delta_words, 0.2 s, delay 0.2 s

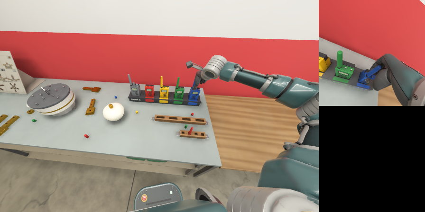R 215 427 514, -14 99 3, 27 0 96, 14, tips 15 26 124, 16 67 126, 7 43 70, -10 40 62, -22 40 56. Base. Head -9 50. Camera 1379, 0 77 64, 100 0 0

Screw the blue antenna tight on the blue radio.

R left 1 up 2 away 2 ccw 37 tipleft 1 close 1t500501500i500500500m500501503r500500503l500500502 B500500500
